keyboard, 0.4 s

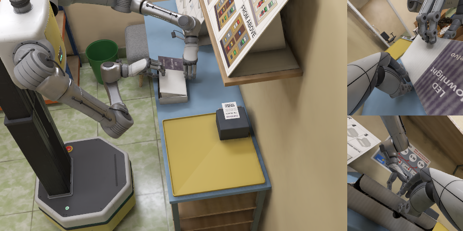R -142 1293 1332, 75 66 5, 66 -75 4, 23, tips 15 31 135, 25 70 135, 6 70 135, -11 71 132. L -11 1334 1348, -1 98 -21, 5 21 98, 5, tips 17 -40 134, 24 -61 135, 6 -62 135, -11 -62 131. Base. Camera 2170, -5 77 64, 100 6 0

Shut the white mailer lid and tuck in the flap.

R> a1 f3 x4 ring 0 -3 0
